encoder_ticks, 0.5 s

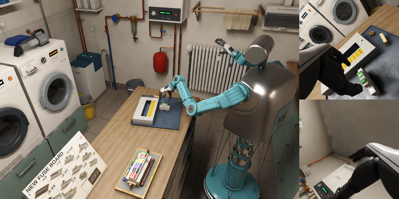R joints 38 61 -35 135 -29 -50 63, 529 -257 1294, 97 -11 -22, 25 32 91, 96, tips 15 -12 123, 21 106 124, 4 106 125. L joints 47 12 -25 77 -5 -92 55, 609 253 972, 0 0 -100, -77 -63 0, 36, tips 15 -11 124, 15 -82 126, 6 -43 74. Torso joints 387. Base. Camera -467 1245 2014, 64 -50 -58, -63 -78 -3
2478,2746,1653,3588,1718,1483,2764,96,15,-12,123,21,106,124,4,106,125,2579,2182,1762,2927,1990,1000,2675,36,15,-11,124,15,-82,126,6,-43,74,387,0,0,2048

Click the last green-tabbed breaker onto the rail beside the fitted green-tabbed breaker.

2478,2746,1653,3588,1718,1483,2764,96,15,-12,123,21,106,124,4,106,125,2548,2168,1756,2841,1970,1095,2708,38,15,-10,124,15,-82,125,6,-43,74,387,0,0,2048
